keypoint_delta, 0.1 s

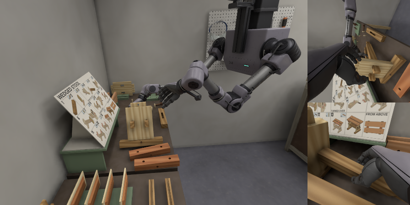R -156 525 947, 5 82 -58, -100 0 -9, 39, tips 16 19 124, 23 73 125, 5 73 125, -13 72 121, -33 72 109. L 33 347 765, -71 71 -3, 1 -3 -100, 50, tips 15 -14 124, 23 -79 125, 5 -79 125, -14 -79 121, -35 -80 109. Base. Camera 1416, -2 40 91, 100 5 0

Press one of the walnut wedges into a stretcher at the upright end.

R500500500506500501494500500t500497500i501503500m500504500r499503500l499505500 L500500500500500504500500495t500500500i500500500m500501500r500500500l500500500 B500500500
